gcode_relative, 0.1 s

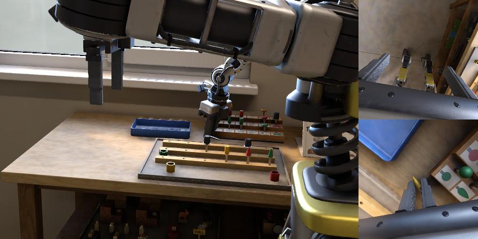R 269 -622 23, 16 -10 -98, -53 -85 0, 13. L 399 64 314, 0 0 -100, 0 -100 0, 110. Base. Camera 148 847 502, 14 -95 -28, -99 -16 4

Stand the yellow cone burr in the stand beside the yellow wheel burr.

T1 G91 G1 X-0.2 Y2.9 Z14.5 A-0.1 B0.0 C-0.5 S8.0
